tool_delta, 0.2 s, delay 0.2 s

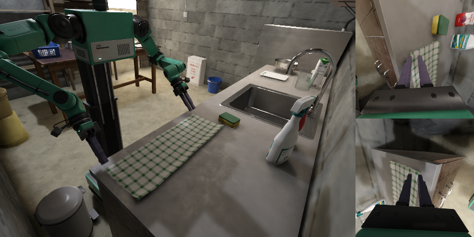R -233 465 447, 54 71 -45, -54 70 46, 16. L 101 462 852, 55 71 -45, 54 -71 -45, 16. Camera 1411, 3 53 85, 100 -5 0

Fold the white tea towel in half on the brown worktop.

R500473441475501500524 L500526441526500500524
